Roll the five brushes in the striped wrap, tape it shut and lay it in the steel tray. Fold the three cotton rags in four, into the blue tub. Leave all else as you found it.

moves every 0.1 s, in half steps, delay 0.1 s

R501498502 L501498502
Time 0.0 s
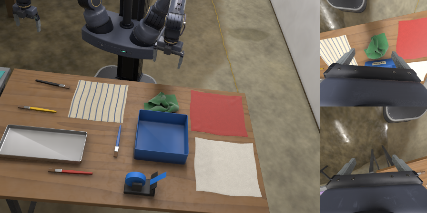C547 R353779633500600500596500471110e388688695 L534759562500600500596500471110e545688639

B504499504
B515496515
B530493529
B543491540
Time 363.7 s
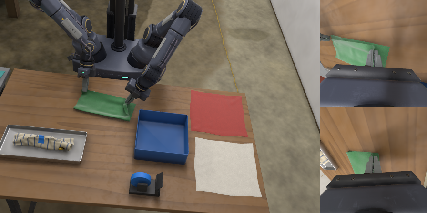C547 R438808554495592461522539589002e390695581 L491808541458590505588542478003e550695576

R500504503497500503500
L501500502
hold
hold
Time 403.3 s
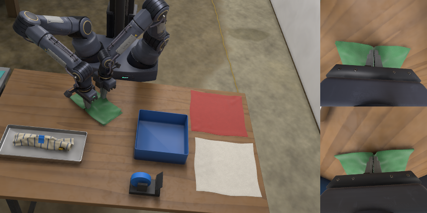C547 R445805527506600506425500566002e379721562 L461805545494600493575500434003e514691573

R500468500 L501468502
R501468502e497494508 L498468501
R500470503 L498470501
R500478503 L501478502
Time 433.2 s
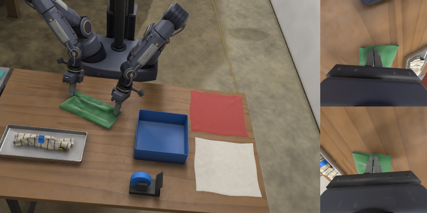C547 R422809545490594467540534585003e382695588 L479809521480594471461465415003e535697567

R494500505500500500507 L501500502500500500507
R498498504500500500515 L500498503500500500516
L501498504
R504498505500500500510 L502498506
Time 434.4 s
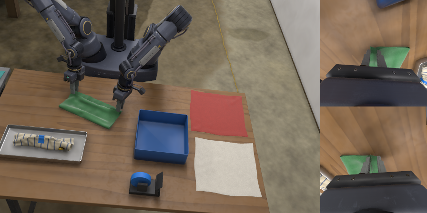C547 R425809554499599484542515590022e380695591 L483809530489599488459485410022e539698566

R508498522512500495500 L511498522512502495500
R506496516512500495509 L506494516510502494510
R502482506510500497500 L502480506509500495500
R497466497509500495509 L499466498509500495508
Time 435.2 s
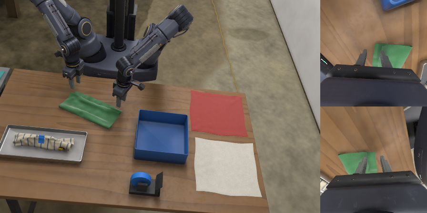C547 R426800555505600497542501591041e379692598 L484800532495600502458499409040e541698567

hold
hold
R495510491503500503497 L492510488499500496497
R490520479504500505500 L485520473498500494500
R491528474502500506500 L481528466498500494500
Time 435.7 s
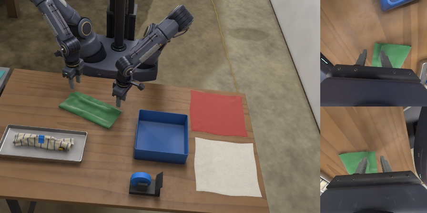C547 R425803553503600499542499591039e378695594 L482802529497600501458500409040e538700564

R491530477501500507497 L484530469496500495500
R494526487 L489526483497500497497
R499520496501500502497 L496522495
R501516502500500500500 L500516500497500500497
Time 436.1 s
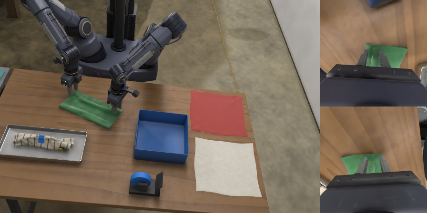C547 R424808550500600500542500591033e377699586 L479808524500600500458500409034e533704559

R501516502500500500497 L501514502
R500512503 L501512502500500500500
R501506502497500500497 L501508502500500500497
R501502502 L500502500
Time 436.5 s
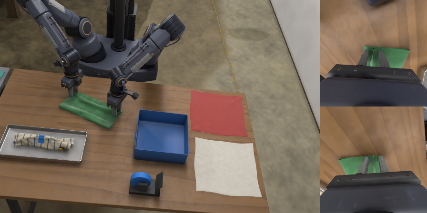C547 R424811550500600500542500591027e377700584 L480811524500600500458500409028e532705558

R500500500500500500497 L499500498500500500497
R497498497e492508497
R498498494500500500497 L499498496500500500497
L497498497
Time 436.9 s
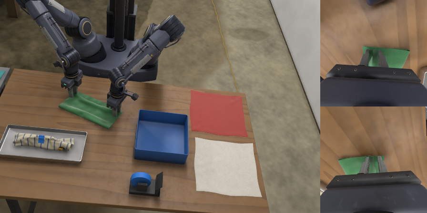C547 R423811549500600500542500591021e376701584 L479811524500600500458500409022e532705557

R499500498500500500497 L499500498500500500497
hold
R500498500500500500497 L500498500500500500497
hold
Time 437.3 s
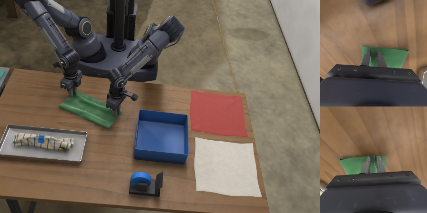C547 R423812548500600500542500591015e376701584 L479811523500600500458500409016e532706557

R501498502500500500497 L500498503498500501497
hold
R501498502500500500497 L501500502500500500497
hold
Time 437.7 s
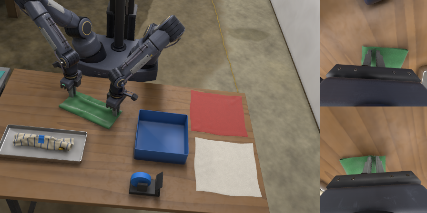C547 R423811548500600500542500591007e376701584 L479811523500600499458499409009e532706557

R501500502498500501497 L501498502500500500497
L501498502
R500498503 L501498502500500500497
hold
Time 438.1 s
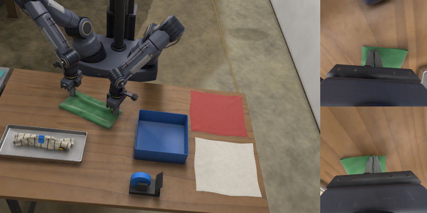C547 R423812548500600500542500591003e376701584 L479811523500600500458500409003e532706557

R501496502506500498500 L500496503504500499500
R503490503513500494500 L501490504513500494507
R501486502518500490500 L501486502519500492500
R501484502521500490500 L501484502521500490500
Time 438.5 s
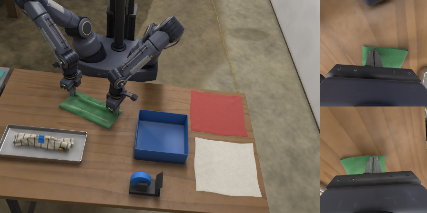C547 R423810548503600506542493591003e374703584 L479810523503600506458507410002e531708555

R501488502522500489500 L500488503522500489500
R501494504522500489500 L501492504522500489500
R501498504522500489500 L503498503522500489500
R503498503522500492500 L503498503521500490500
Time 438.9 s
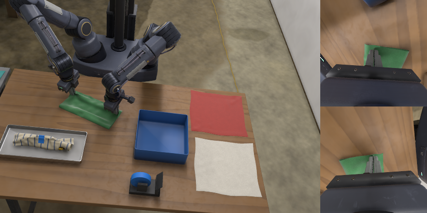C547 R423808549511597522540475588003e371708581 L479808523510597522459525412003e527713551

R503498503522500492500 L503498503521500490500
R502496506522500489500 L502496506522500489500
R502496506516500491500 L502498506518500493500
R503498503507500496500 L501498504507500496500
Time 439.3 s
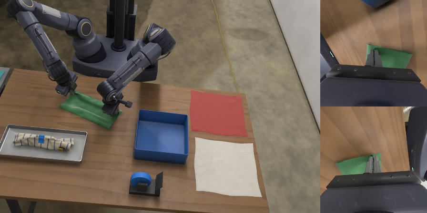C547 R423808549518591538538458582003e369713577 L479808524518591538462542418003e522719547

hold
hold
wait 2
L503500500
hold
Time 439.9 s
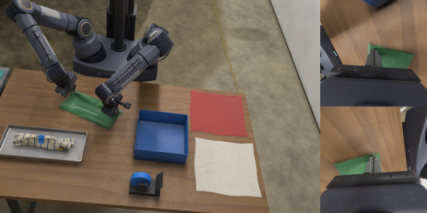C547 R424808549519590540538456582003e369714576 L479808524519590539462543418003e522719546

L503498500
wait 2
L501500502
hold
R501500502500500500497 L501500502500500500492
R500502500 L501502502
R500506500 L501506502
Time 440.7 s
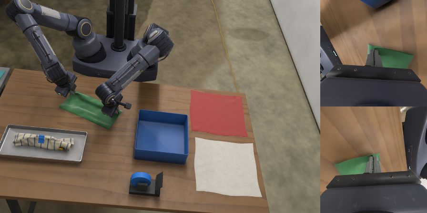C547 R424808549519590540538456582003e369714576 L480808524519590539462543418003e522719546

R498508501 L501508502
R500508503500500500514 L501508502500500500515
R503504503500500500507 L503504503500500500507
R505498506500500500515 L502498506500500500515
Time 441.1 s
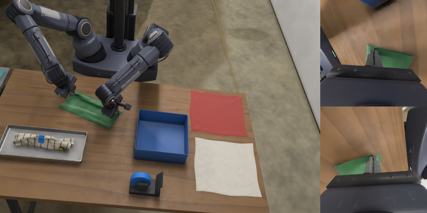C547 R423810549519590540538456582002e368715575 L480810524519590539462543418002e521720546

R505494509 L505494509
R505492512500500500524 L505494512500500500524
R505494512 L505494509
R505496509 L504494507
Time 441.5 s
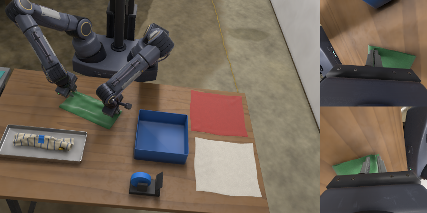C547 R424809551519590540538456582026e369714576 L480809525519590539462544418004e522718547

L502496506
R501496502498500501504 L503498503498500501506
R499490498493500504500 L499492498494500502500
R498482494488500505505 L498482494490500506504
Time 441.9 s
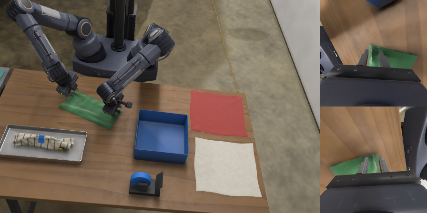C547 R425808552518590539538457582030e369712577 L481808526518590539462543418031e523717547

R495472491485500507500 L495472491485500507500
R495466488485500507505e508474525 L495466488484500509505
R497468490485500507500e508476525 L494468490484500509500
R496476493485500507500e508478522 L496476493485500507500
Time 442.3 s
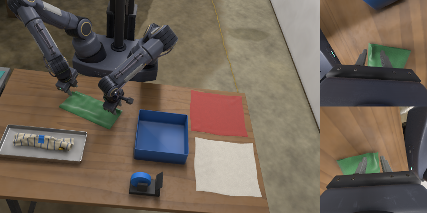C547 R423803549514595529540468586040e371706583 L479802524513595528460531414040e527711552

R499486496 L499486496490500503500
R499494498496500501500
R500500500
hold
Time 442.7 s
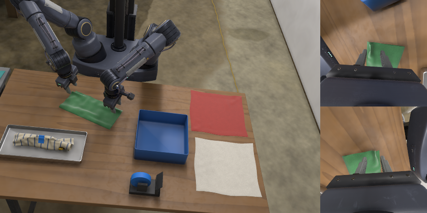C547 R423800548511597523540474588040e372704585 L479800522511597523459525412040e528709553

R501498502500498500503 L501498502500500500503
R500496497496492501500 L501498504497492503500
R501494489491486502506 L500494506493486504507
R499492480490484503500 L501492510491482505500
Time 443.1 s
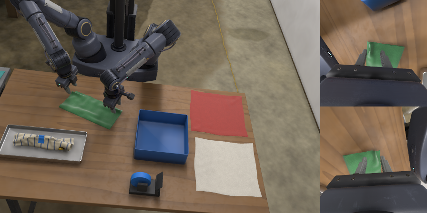C547 R423800547510597522537476590040e372704585 L479800523509597522462524410047e529708555

R499490472490482503506 L500488513490480506503
R500490469488482502500 L500490516491480505500
R500490469488482502500 L501492517491482505500
R500494469490478501500 L500494518491478502500
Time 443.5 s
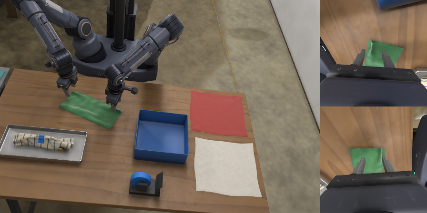C547 R422798541506599515525484596050e373704584 L479798525503599516475516405050e532703560

R501496470492474499503 L497496518493474501503
R504498471493472498500 L493496519493474501500
R505498469494472500500 L491496521493472501500
R507498468494472500500 L490498525493472501500
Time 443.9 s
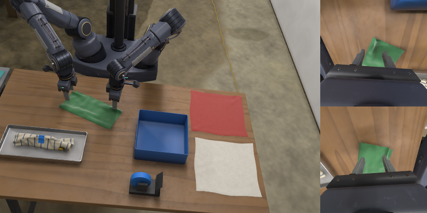C547 R423798534504599510506489599053e373707580 L478798529499600510493510401053e532698564

R510498468493474498504 L487498524494472500504
R510498468493474498500 L485498523494472500500e495490512
R511498470493474498500 L484498521493474501500e493490511
R514498473492472499500 L484498521494474502500
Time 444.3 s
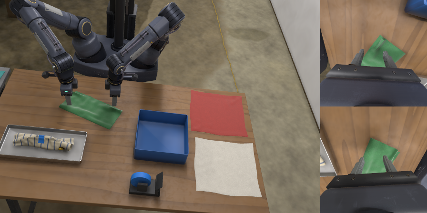C547 R425798527503600507485494599057e373710575 L475797534498600505515505401057e530695568

R513498476493472501503 L483498520496474501503
R514498480494474500500 L485498516494472500500
R514498486493474498500e497516487 L485498513493472501500
R515500490496472498500 L483500511496472501500
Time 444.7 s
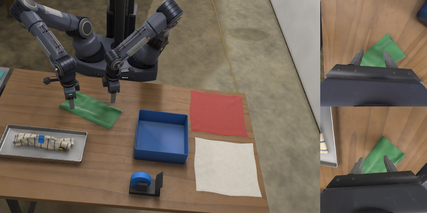C547 R427797521503600503465499594060e374713572 L471797537497600500535501406060e527692571

R516502491499472498503 L481502511497474500503
R519504492500474500500 L479504510500474500500
R520506493500474500500 L479506510500474500500
R525508495500472500500 L478508508500472500500
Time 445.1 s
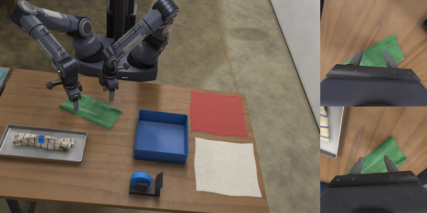C547 R431798519503600502446500584063e375716568 L466798539497600498553500415063e522692571

R527510495500472500503 L475510511498472501503
R527510495500474500500 L475512508498474501500
R526512496500474500500 L477512507498474501500
R526512496500472500500 L477512507500472500500
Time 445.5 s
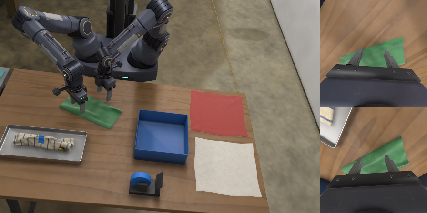C547 R437801517503600503430500572066e378720563 L461801541497600496570499428066e515692571

R523510496499472498500 L480510507500472500500
R519508497499474498500 L482510507498472501500
R517508499500474500504 L484508506498474501504
R516506500502472499500e505522485 L490504503498474501500
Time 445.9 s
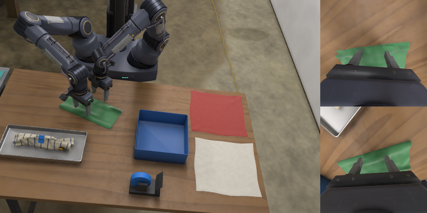C547 R441803516503600504417500556066e380723559 L456803542498600496583499445066e509693572

R508504501502472499500e501520489 L494502502498474501500
R504500502500484500500 L497502503500484500500
L501500502
hold
